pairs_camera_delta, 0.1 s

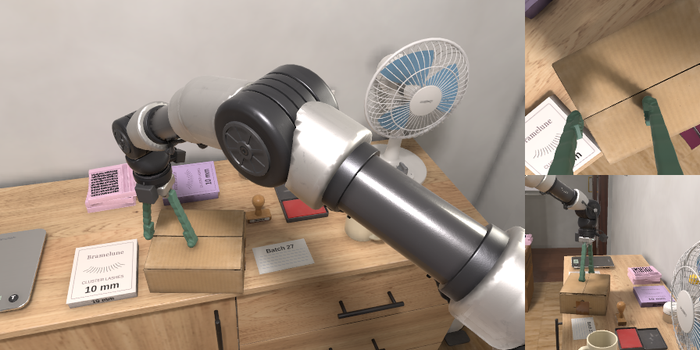R -194 128 858, 4 78 63, 97 13 -22, 82. Camera 739, 0 -77 -64

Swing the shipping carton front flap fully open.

position x=+1 y=+2 z=+2 rotation rx=+0.9 ry=-3.2 rz=+3.9 grip=-1
